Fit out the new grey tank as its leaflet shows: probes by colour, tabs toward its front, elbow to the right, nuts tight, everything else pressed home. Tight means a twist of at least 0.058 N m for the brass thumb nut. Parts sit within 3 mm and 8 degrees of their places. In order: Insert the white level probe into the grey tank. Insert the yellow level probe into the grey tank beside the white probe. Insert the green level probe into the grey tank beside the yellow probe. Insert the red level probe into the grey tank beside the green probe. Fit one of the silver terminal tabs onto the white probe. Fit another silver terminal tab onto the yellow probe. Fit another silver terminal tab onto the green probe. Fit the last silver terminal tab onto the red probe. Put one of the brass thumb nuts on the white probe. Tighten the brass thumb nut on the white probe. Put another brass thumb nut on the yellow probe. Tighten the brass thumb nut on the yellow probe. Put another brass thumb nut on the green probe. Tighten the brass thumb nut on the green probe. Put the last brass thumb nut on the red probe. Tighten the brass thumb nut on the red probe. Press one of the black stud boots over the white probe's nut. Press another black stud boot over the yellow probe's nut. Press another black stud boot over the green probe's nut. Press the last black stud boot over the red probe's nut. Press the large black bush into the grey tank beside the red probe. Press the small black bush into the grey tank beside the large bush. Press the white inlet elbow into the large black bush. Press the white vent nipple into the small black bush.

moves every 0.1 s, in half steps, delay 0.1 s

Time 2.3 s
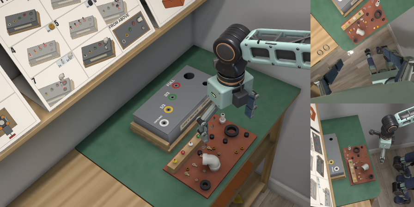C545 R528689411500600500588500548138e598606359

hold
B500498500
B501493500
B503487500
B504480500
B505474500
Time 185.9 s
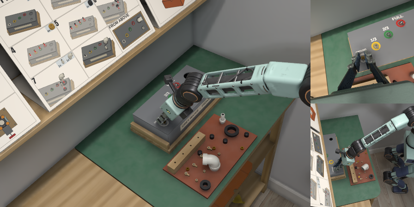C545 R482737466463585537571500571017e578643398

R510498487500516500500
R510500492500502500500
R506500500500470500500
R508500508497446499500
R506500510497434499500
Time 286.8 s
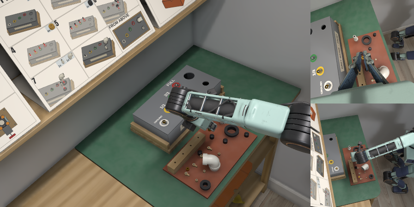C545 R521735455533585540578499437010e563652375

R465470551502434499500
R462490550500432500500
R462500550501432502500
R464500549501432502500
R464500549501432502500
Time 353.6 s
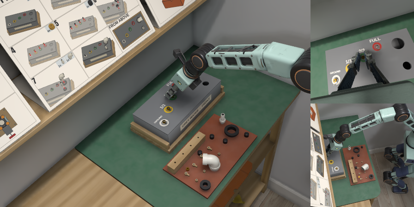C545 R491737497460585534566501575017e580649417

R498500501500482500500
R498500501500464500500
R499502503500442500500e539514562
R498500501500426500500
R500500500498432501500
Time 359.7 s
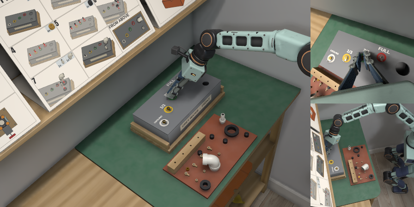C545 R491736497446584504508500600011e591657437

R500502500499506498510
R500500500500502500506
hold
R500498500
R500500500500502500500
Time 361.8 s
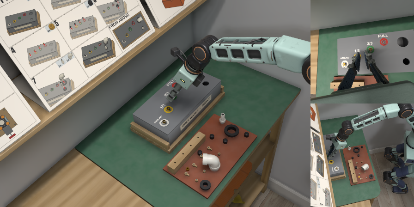C545 R492729483461589523553501585017e585644413

R514502388485516480500
R515504385485516480500
R516508387486514482500
R516524387484514483500e490496461
R515546390484514483500
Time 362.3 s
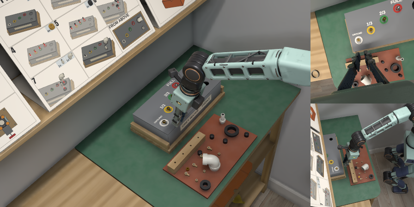C545 R496729453479596517565501576017e585639400

R511566402487512484500
R512580424488510488500
R508584451492506492500
R503574475497504497500
R501550491497502499500
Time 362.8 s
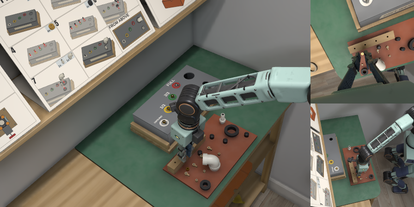C545 R499747430493599508572500569017e579641394

R501526497
R501510502
R500502500
R500500500
hold
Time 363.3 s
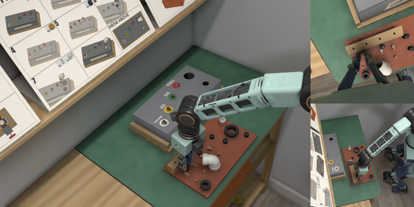C545 R499754429493600507573500569017e576643395

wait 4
R499504503497500499500
R499508503
R497510503499500498500
R496508502
R499506503
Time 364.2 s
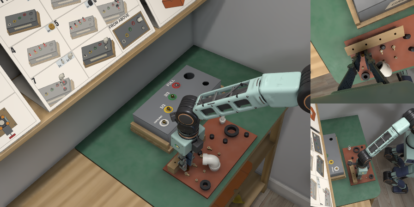C545 R499756429494600506573500569017e575644396

R501504502
R500502500
R498502501
R500504500
R500508500
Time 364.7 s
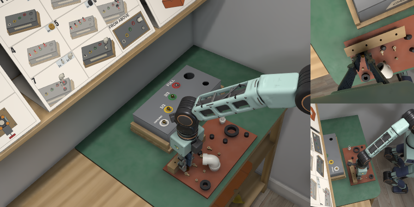C545 R499757429494600506573500569017e574645396

R500508500
R500508500
R500506500
hold
hold
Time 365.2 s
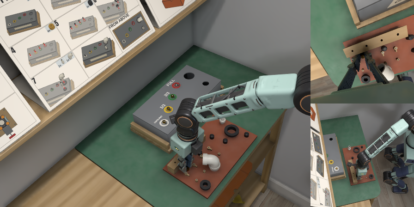C545 R499759430494600506573500569017e573646396

R500500500500500500483
hold
hold
hold
hold
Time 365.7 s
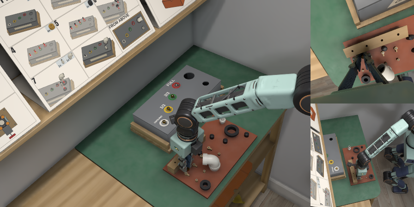C545 R499759430494600506573500569011e573646396

hold
hold
hold
R500486500
R500470500
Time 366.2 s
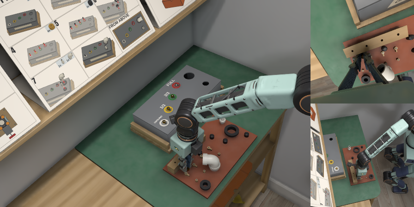C545 R499759429495600506573500569010e573646396

R502444499
R504432505
R514448522
R525476546
R541494572
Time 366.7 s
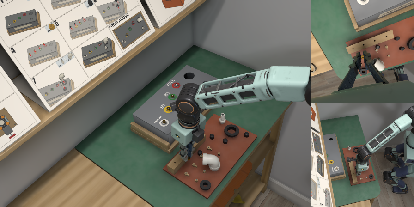C545 R501745433494600506572500569010e579642396

R554498594
R559500605
R562502607
R558508597
R547518582
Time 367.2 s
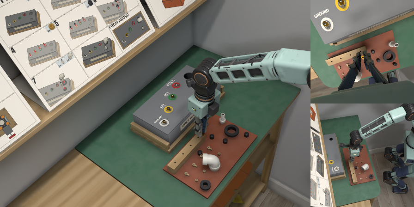C545 R516745459494600505572501569010e584641405

R532540556
R517558530
R506552510
R501532502
R501518497
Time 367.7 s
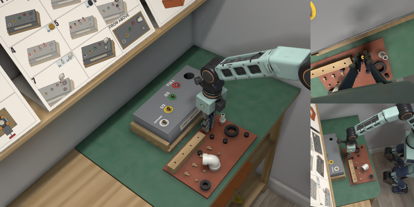C545 R522756469494600505573500569010e583645413

R499512498
R500506500
R500504500
hold
hold
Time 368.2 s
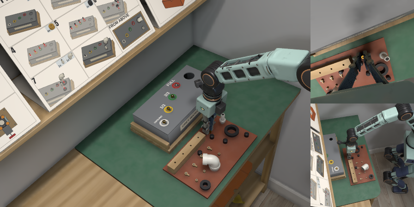C545 R522759469494600506573500569010e582646413

hold
R500500500500500500510
R500500500500500500508
hold
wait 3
R500488500503498503500
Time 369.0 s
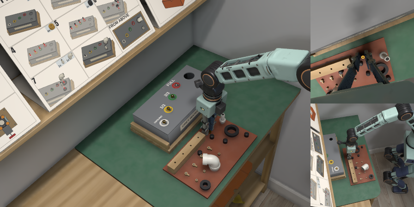C545 R522759469494600506573500569019e582646413

R500476500508496510500
R501476497519494520500
R503486497530492531500
R504494494535490537500
R505496496532488536500
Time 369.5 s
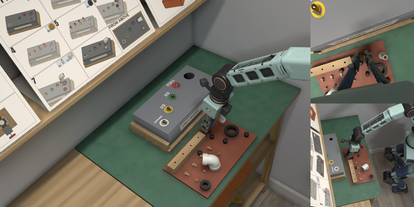C545 R522755469480596519569501572019e590638407

R504498498523492525500
R502498499512496514500
hold
hold
R500500500500500500500
